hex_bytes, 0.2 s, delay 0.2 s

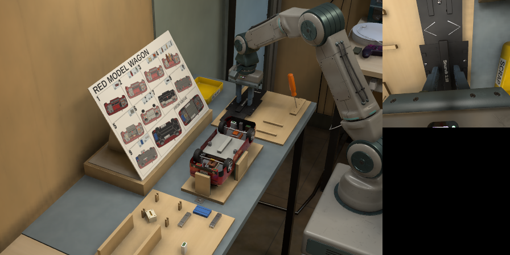R 174 946 1540, 0 100 1, -88 0 48, 31. Camera 983, -1 57 82, 100 2 0

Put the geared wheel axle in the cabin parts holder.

9897A77067FD7FD97CD5B
